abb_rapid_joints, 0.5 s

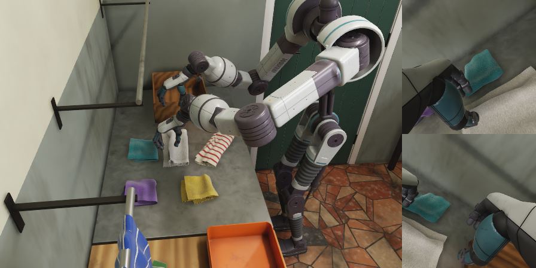R joints 28 18 -19 114 8 -86 24, 675 -157 979, 10 0 -99, 99 -1 10, 61, tips 21 17 153, 30 98 154, 6 98 155. L joints 80 33 -101 98 33 -64 85, 701 51 879, 0 1 -100, -100 -2 0, 47, tips 22 -24 153, 30 -91 154, 6 -92 155. Torso joints 566. Base. Camera 666 1351 1913, -7 -79 -60, -100 10 -1
T_ROB_R: MoveAbsJ [27.9,18.4,-19.1,113.5,8.4,-86.3,24.5], vmax, fine, tool0;
T_ROB_R: g_MoveTo 60.5;
T_ROB_R: Set_thumb [21.5,17.5,153.4];
T_ROB_R: Set_index [29.7,98.5,154.4];
T_ROB_R: Set_middle [5.6,98.3,154.6];
T_ROB_L: MoveAbsJ [80.3,33.2,-101.5,97.9,33.4,-64.2,85.2], vmax, fine, tool0;
T_ROB_L: g_MoveTo 46.8;
T_ROB_L: Set_thumb [21.8,-24.5,153.2];
T_ROB_L: Set_index [29.9,-91.2,154.2];
T_ROB_L: Set_middle [5.7,-92.2,154.5];
Set_torso [566.4];
Set_base [0.0,0.0,0.0];

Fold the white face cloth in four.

T_ROB_R: MoveAbsJ [28.7,20.3,-16.7,116.5,10.8,-88.4,23.4], vmax, fine, tool0;
T_ROB_R: g_MoveTo 59.9;
T_ROB_R: Set_thumb [21.6,17.3,153.0];
T_ROB_R: Set_index [29.7,97.7,154.5];
T_ROB_R: Set_middle [5.6,97.7,154.2];
T_ROB_L: MoveAbsJ [77.5,31.9,-101.5,95.2,30.7,-62.6,86.0], vmax, fine, tool0;
T_ROB_L: g_MoveTo 49.9;
T_ROB_L: Set_thumb [21.8,-22.7,153.5];
T_ROB_L: Set_index [30.0,-92.7,154.5];
T_ROB_L: Set_middle [5.3,-93.2,154.8];
Set_base [0.1,0.0,0.0];
